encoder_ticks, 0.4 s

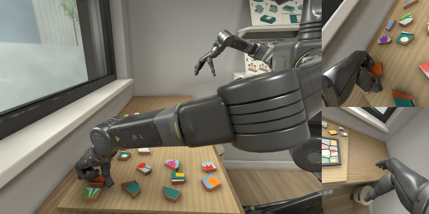R joints 128 80 -101 131 -104 88 -116, 394 -335 256, -1 0 -100, 97 -26 -1, 96, tips 15 -12 123, 21 106 124, 4 106 125, -13 107 122, -28 104 102. L joints 89 60 -106 71 98 -33 -7, 592 418 20, 0 0 -100, -96 27 0, 28, tips 16 -17 106, 16 -77 108, 6 -44 75, -10 -40 66, -21 -39 59. Torso joints 259. Base. Camera 254 754 395, 35 -88 -31, -93 -36 -3
3503,2959,901,3534,863,3046,728,96,15,-12,123,21,106,124,4,106,125,-13,107,122,-28,104,102,3062,2726,843,2860,3168,1667,1968,28,16,-17,106,16,-77,108,6,-44,75,-10,-40,66,-21,-39,59,259,0,0,2048

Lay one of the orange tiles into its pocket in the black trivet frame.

3503,2959,901,3534,863,3046,728,96,15,-12,123,21,106,124,4,106,125,-13,107,122,-28,104,102,3062,2727,843,2861,3167,1668,1969,21,17,-22,106,17,-72,108,6,-44,75,-10,-40,66,-21,-39,60,259,0,0,2048
